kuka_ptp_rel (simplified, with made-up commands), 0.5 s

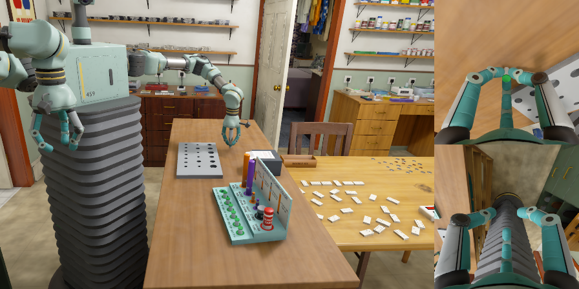R joints 134 62 -123 120 -103 104 1, 391 -321 303, 1 0 -100, -95 -32 -1, 43, tips 0 -29 147, 26 15 147, -25 15 146. L joints 78 80 -102 98 -118 78 -63, 380 519 45, 0 0 -100, 50 -87 0, 9, tips 0 12 146, 11 -6 146, -11 -6 146. Torso joints 478. Base. Camera 1080 -676 592, -51 78 -37, 83 56 4

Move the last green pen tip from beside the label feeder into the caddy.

R: PTP_REL {A1 -0.06, A2 -0.06, A3 0.00, A4 -0.10, A5 0.01, A6 -0.03, A7 -0.04}
R: GRIP(42.9)
L: PTP_REL {A1 5.94, A2 -6.08, A3 3.34, A4 5.61, A5 -3.44, A6 11.90, A7 1.21}
L: GRIP(0.0)
